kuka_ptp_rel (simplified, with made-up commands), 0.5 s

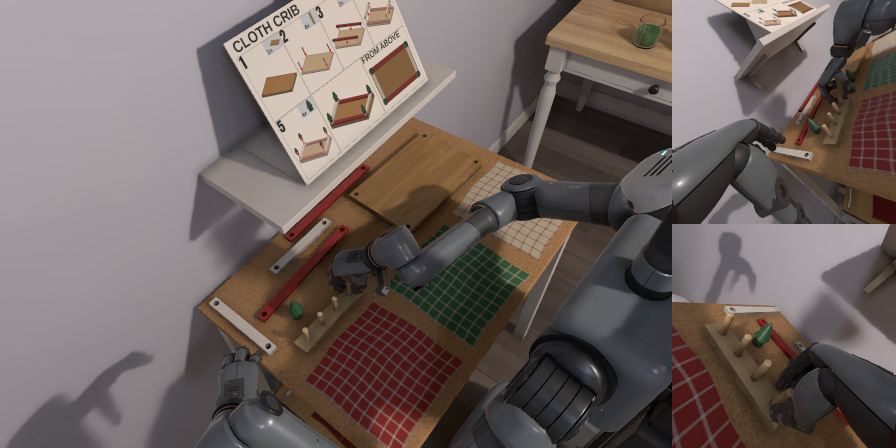R joints 61 14 -66 95 26 -78 63, 547 172 47, 5 2 -100, 91 40 5, 18, tips 17 28 123, 25 62 124, 6 63 124, -13 40 66. L joints 8 43 41 106 80 -99 -35, 483 487 147, 20 -16 -97, -78 57 -26, 96, tips 17 13 122, 29 -106 123, 6 -107 125, -18 -107 121. Torso joints 555. Base. Camera 65 584 1058, 49 -41 -77, -72 -69 -9

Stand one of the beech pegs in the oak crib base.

R: GRIP(3.3)
R: SET_thumb({thumb_x 0.1, thumb_y 5.3, thumb_z 0.0})
R: SET_index({index_x -0.6, index_y -7.2, index_z 0.2})
R: SET_middle({middle_x 0.0, middle_y -6.2, middle_z 0.1})
